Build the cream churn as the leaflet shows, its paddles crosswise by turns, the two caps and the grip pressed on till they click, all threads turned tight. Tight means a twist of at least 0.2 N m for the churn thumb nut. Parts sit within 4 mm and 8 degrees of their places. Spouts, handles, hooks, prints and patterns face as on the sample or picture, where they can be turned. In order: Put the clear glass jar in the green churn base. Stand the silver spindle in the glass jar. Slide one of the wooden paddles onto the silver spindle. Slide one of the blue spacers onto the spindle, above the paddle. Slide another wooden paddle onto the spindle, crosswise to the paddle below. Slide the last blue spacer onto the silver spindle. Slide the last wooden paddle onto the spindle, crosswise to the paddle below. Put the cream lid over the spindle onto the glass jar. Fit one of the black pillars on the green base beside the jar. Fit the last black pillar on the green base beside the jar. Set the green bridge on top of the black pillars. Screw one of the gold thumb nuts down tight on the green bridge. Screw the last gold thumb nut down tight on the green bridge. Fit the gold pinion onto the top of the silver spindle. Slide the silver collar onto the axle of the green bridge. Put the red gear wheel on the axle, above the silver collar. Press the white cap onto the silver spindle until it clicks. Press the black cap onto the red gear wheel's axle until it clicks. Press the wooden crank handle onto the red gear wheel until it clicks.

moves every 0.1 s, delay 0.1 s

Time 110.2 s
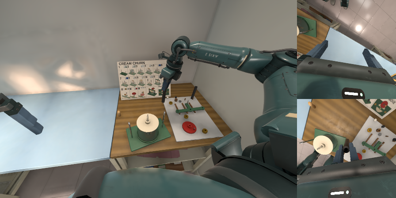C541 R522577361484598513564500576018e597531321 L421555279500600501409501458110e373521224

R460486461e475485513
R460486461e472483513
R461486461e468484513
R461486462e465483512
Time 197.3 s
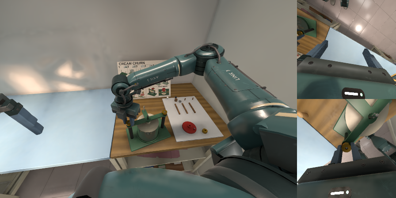C541 R478602324500600500590500457027e549530336 L421556279500600501409501458110e373521224

R500500501501554499500
R500500501500535499500
hold
hold
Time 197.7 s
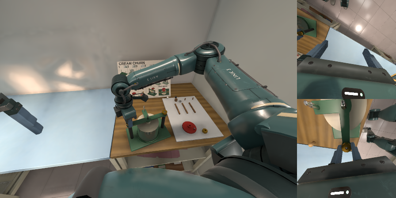C541 R478602324500600500550500414027e549529336 L421555279500600501409501458110e373521224

hold
R500500502500500500510
R500500501500500500509
hold
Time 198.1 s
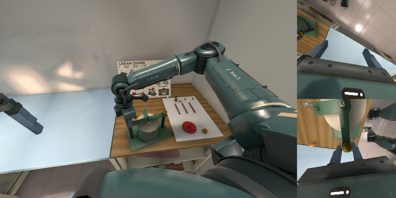C541 R478602324500600500548500412036e549529336 L421555279500600501409501458110e373521224

hold
R500500500500487499500
R500500500500466500500
R500500500500450500500
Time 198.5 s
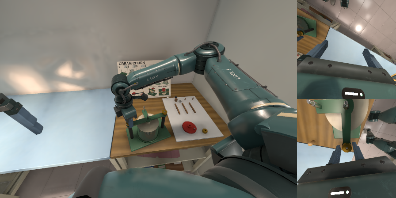C541 R478601324501600500553500415036e549529336 L421555279500600501409501458110e373521224

R501500500500444500500e500500500
R500500500500443500500
R500500500500444500500
R500500500500444500500
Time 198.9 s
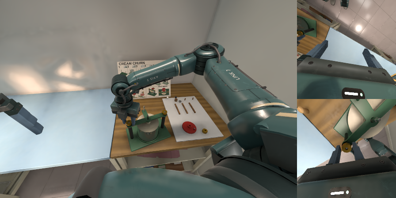C541 R478602324501600500599499485036e549530336 L421556279500600501409501458110e373521224

R500500500499443500500
R500500500499443500500
R500500500500444500500
R500500500500444500500e500500500
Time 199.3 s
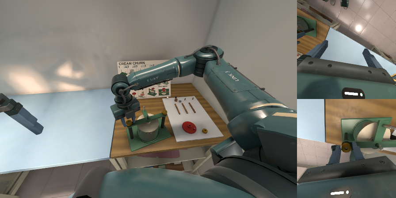C541 R478602324501600500585499553036e549532336 L421556279500600501409501458110e373521224

R500500500500443500500
R500500500500443500500
R500500500500443500500
R500500500499444500500
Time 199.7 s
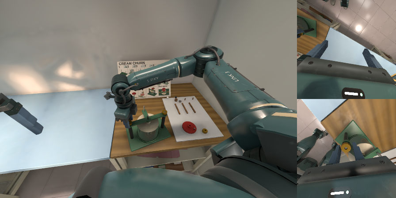C541 R478602324501600500511500599036e550532336 L421555279500600501409501458110e373521224

R500500500499443500500
R500500500500444500500e500499500
R500500500500444500500
R500500500500444500500
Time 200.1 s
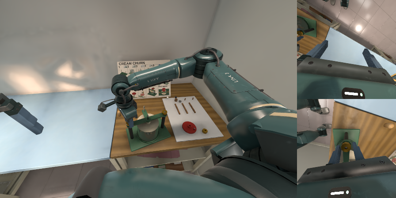C541 R478602324501600500436500577036e550534336 L421556279500600501409501458110e373521224

R500500500499443500500
R500500500499443500500
R500500500500443500500
R500500500500444500500
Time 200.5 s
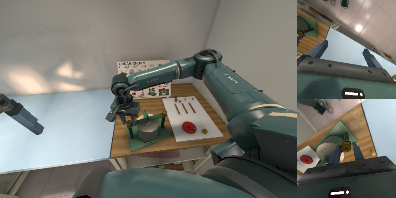C541 R478602324501600500400501507036e550535336 L421556279500600501409501458110e373521224

R500500500500443500500e501499500
R500500500500443500500
R500500500500443500500
R500500500499444500500
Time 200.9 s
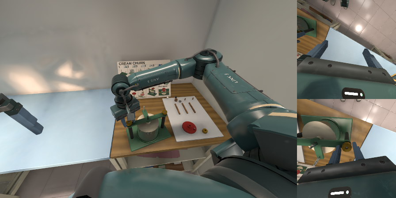C541 R478602324501600500420501440036e550535336 L421556279500600501409501458110e373521224

R500500500500443500500
R500500500500456500500
R500500500500477500500
hold
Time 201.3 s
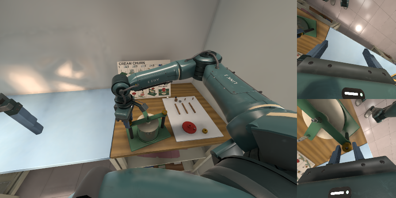C541 R478602324501600500486500401036e550536336 L421556279500600501409501458110e373521224

hold
hold
R500500500500500500464
hold
hold
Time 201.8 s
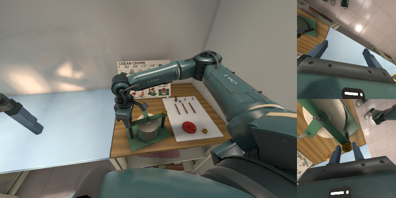C541 R478602324501600500488500401031e550536336 L421556279500600501409501458110e373521224

hold
hold
R500501501
R500501501501512500500
R500501501501534500500e500497500
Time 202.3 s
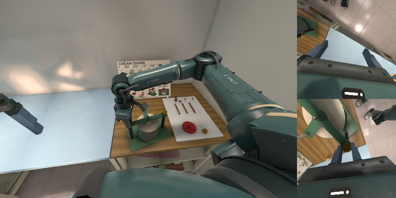C541 R478602324500600500488500401027e550536336 L421556279500600501409501458110e373521224

R500501502500550500500
R500501502500556500500
R500501502501557499500e499498500
R500501502500557499500
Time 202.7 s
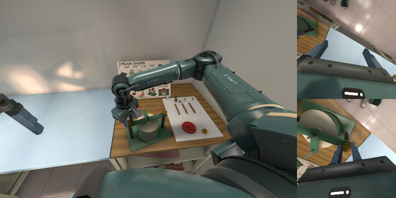C541 R478602324500600500434500425027e550536337 L421556279500600501409501458110e373521224

R500501502500557499500
R500501502501557499500e500496500
R500501502501557499500
R500501502501557499500
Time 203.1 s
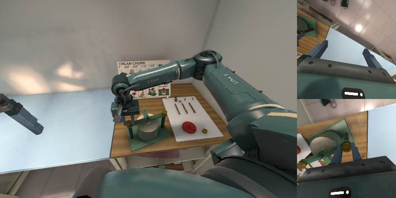C541 R478602324500600499400500496027e550535336 L421556279500600501409501458110e372521224

R500501502501557499500
R500501502501557499500e499497500
R500501502501557499500
R500501502500558499500
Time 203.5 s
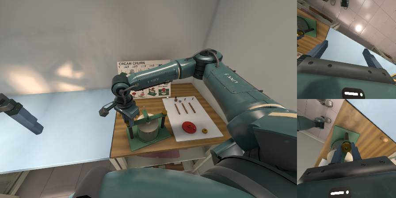C541 R478602324500600500427500569027e550535336 L421556279500600501409501458110e373521224

R500501502500557499500e500497500
R500501501500557499500
R500501501500557499500
R500500501500557499500e500496500
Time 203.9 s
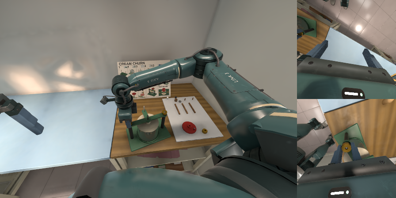C541 R478602324500600500500500600027e550534336 L421556279500600501409501458110e372521224

R500500501500557499500
R500500501501557499500
R500500501501557500500
R500500501501557500500e499495499
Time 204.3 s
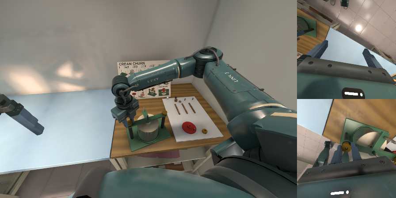C541 R478602324500600500573500569027e550533336 L421556279500600501409501458110e372522224

R500500501501557499500
R500500501501557499500
R500500501501556499500
R500500501500556499500e497494499
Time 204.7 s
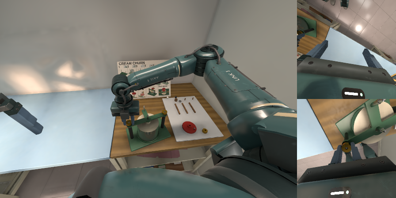C541 R478602324500600500600500495027e549531336 L421555279500600501409501458110e373521224

R500500501500556499500
R500500501500557499500
R500500501500544499500
R500500501500523499500
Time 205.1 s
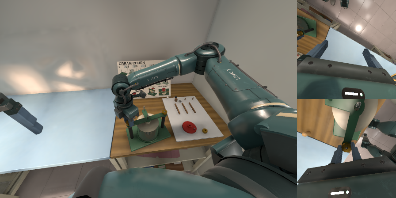C541 R478602324500600500566500425027e549530336 L421555279500600501409501458110e373521224

R500500501500507499500
hold
hold
R500500501500499499510
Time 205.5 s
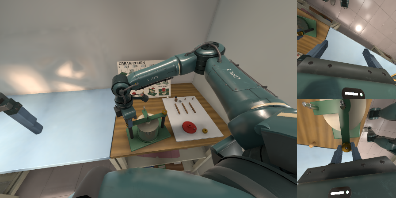C541 R478602324500600500548500412027e549529336 L421555279500600501409501458110e373521224

R500500501500499499509
hold
hold
R501500500500489500500
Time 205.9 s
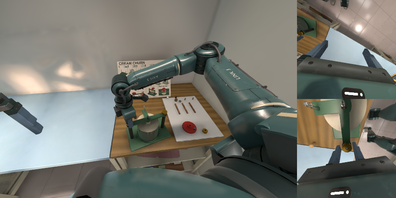C541 R478602324501600500549500413036e549529335 L421555279500600501409501458110e373521224

R500500500500468500500
R500500500500452500500
R500500500500446500500
R500500500500446500500
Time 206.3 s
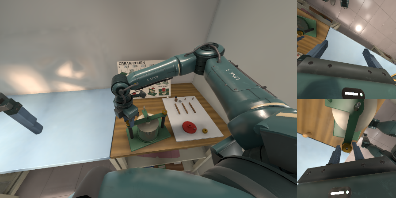C541 R478602324501600500578500438036e549530336 L421555279500600501409501458110e373521224

R500500500500446500500e500500500
R500500500500446500500
R500500500500446500500
R500500500499446500500
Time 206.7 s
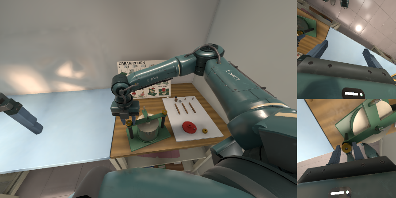C541 R478602324501600500600499509036e549531336 L421555279500600501409501458110e373521224

R500500500499446500500
R500500500500446500500
R500500500500446500500
R500500500500446500500e500499500
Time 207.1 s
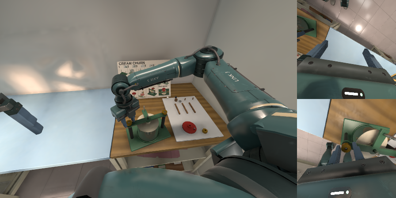C541 R478602324501600500565500576036e550533336 L421555279500600501409501458110e373521224

R500500500500446500500
R500500500500445500500
R500501500500446500500
R500500500500446500500
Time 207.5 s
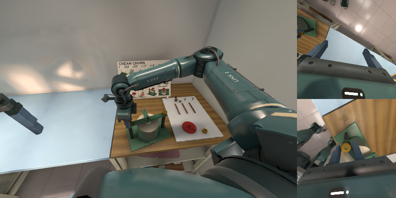C541 R478602324501600500493500600036e550533336 L421556279500600501409501458110e373521224

R500500500500446500500
R500500500499445500500
R500500500499446500500e501498500
R500500500500446500500
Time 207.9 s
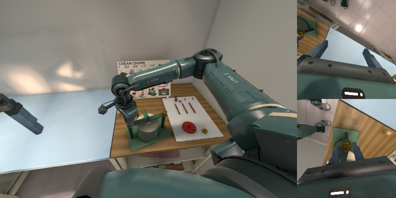C541 R478602324501600500425500566036e550535336 L421556279500600501409501458110e373521224

R500500500500446500500
R500500500500445500500
R500500500500445500500
R500500500500446500500
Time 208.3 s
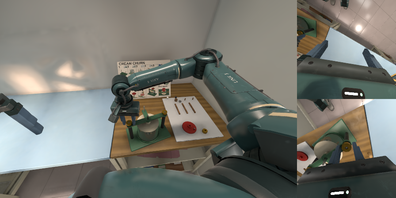C541 R478602324501600500400501505036e550535336 L421556279500600501409501458110e373521224

R500500500500446500500
R500500500500457500500
R500500500500478500500
hold
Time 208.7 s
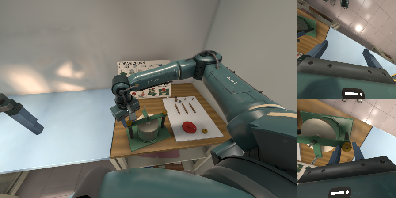C541 R478602324500600500425500434036e550536336 L421556279500600501409501458110e373521224

hold
R500500500500500499464
hold
R500500500500500500500
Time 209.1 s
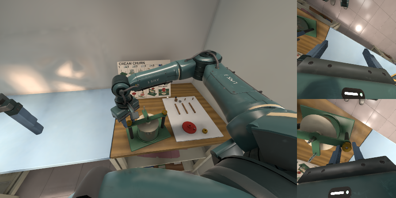C541 R478602324501600500432501427030e550536336 L421556279500600501409501458110e373521224

hold
hold
hold
R501501501500504500500
R501501501500522500500
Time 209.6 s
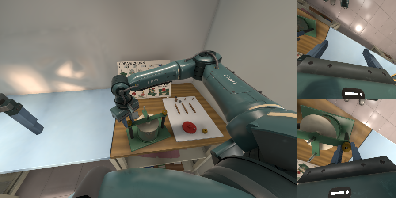C541 R478602324501600500432501426027e550536336 L421556279500600501409501458110e373521224

R501501501500541500500e501498500
R501501501500552500500
R500501501500555500500
R500501501500555500500e501498500
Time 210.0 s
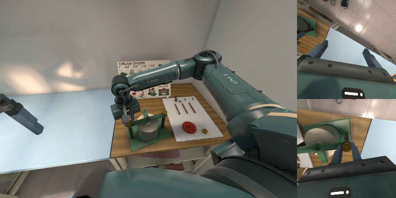C541 R478602324501600500406501466027e550536336 L421556279500600501409501458110e373521224

R500501501501555500500
R500501501501554500500
R500501501500554500500
R500501501500554500500e500497500
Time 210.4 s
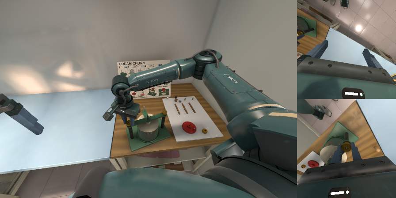C541 R478602324501600500409501542027e550535336 L421556279500600501409501458110e373521224

R500501501501555500500
R500501501500555500500
R500501501500555500500
R500501501501554499500e497495499
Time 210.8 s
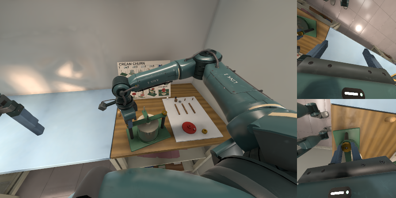C541 R478603324500600500464500593027e550535336 L421557279500600501409501458110e372522224

R499501501500554499500
R499501501500554500500
R500501502501555500500
R500500502501555500500
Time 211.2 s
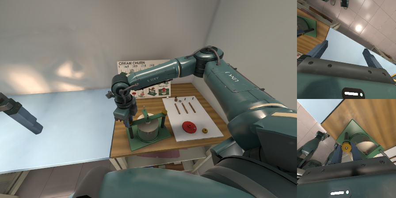C541 R478602324501600500539500592027e550533336 L421555279500600501409501458110e373521224

R500500502501554500500
R500500502501554500500e497495499
R500500502501554499500
R500500502501555499500
